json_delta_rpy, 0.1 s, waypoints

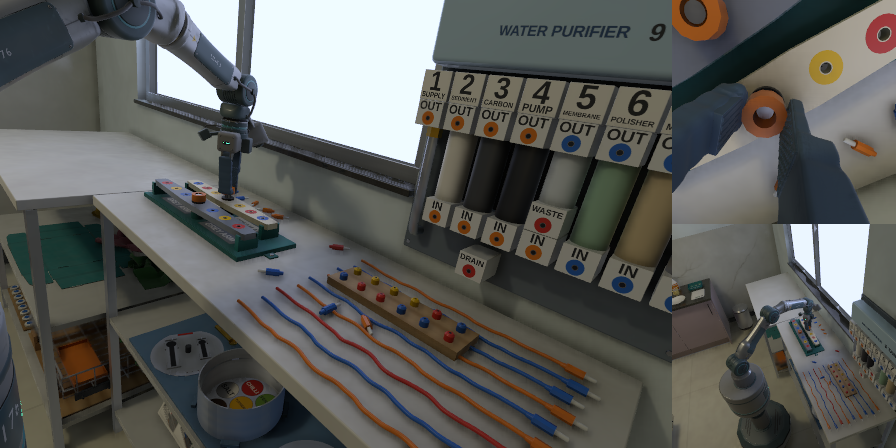R 554 478 918, -1 0 -100, 51 86 0, 30. Base. Camera 292 -493 1197, 50 80 -33, 87 -48 15

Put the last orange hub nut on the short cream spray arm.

{"arm": {"position": {"x": 7.6, "y": -11.1, "z": -2.0}, "rotation": {"roll": -0.2, "pitch": -0.6, "yaw": -37.4}, "grip": 0.23}, "base": {"forward": 0.7, "left": 0.5, "turn_left": 0.0}}
